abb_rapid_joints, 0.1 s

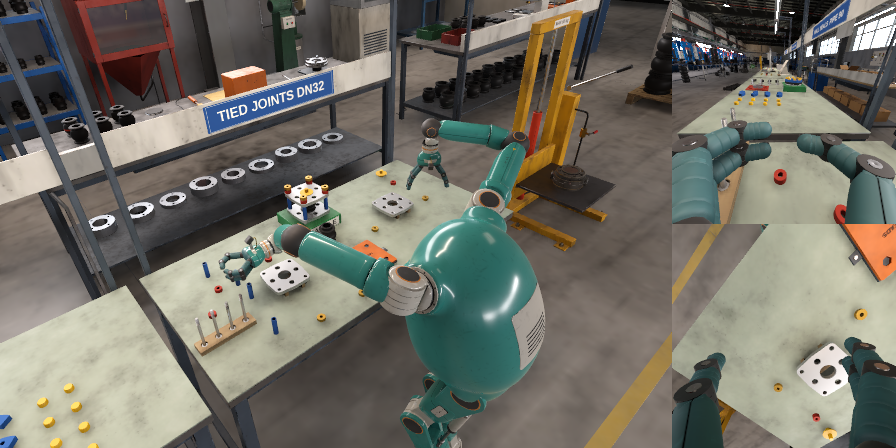R joints 126 110 -93 116 111 -97 -6, 368 -410 213, 0 -1 -100, 78 62 -1, 126, tips 0 -75 146, 12 74 147, -12 74 147. L joints 116 38 -127 69 -125 103 41, 651 387 163, 26 96 -10, 97 -26 0, 24, tips 0 21 129, 12 -20 130, -12 -20 130. Torso joints 441. Base. Camera -392 966 1111, 55 -61 -57, -76 -65 -5
T_ROB_R: MoveAbsJ [126.2,110.0,-92.5,115.9,110.6,-97.1,-6.4], vmax, fine, tool0;
T_ROB_R: g_MoveTo 126.1;
T_ROB_R: Set_thumb [0.0,-74.9,145.6];
T_ROB_R: Set_index [11.5,73.7,146.7];
T_ROB_R: Set_middle [-11.5,73.7,146.7];
T_ROB_L: MoveAbsJ [116.5,38.4,-126.9,68.6,-125.1,103.0,41.1], vmax, fine, tool0;
T_ROB_L: g_MoveTo 24.1;
T_ROB_L: Set_thumb [0.0,21.4,129.2];
T_ROB_L: Set_index [11.5,-19.8,130.3];
T_ROB_L: Set_middle [-11.5,-19.8,130.3];
Set_torso [440.8];
Set_base [0.0,0.0,0.0];

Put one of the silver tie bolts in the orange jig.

T_ROB_R: MoveAbsJ [126.2,109.7,-92.6,115.8,110.5,-97.0,-6.4], vmax, fine, tool0;
T_ROB_R: Set_index [11.5,73.6,146.8];
T_ROB_R: Set_middle [-11.5,73.6,146.8];
T_ROB_L: MoveAbsJ [116.3,38.3,-126.9,68.2,-125.1,102.8,40.9], vmax, fine, tool0;
T_ROB_L: g_MoveTo 24.2;
T_ROB_L: Set_thumb [0.0,21.3,129.3];
T_ROB_L: Set_index [11.5,-20.0,130.3];
T_ROB_L: Set_middle [-11.5,-20.0,130.3];
Set_base [-32.1,-28.4,2.4];
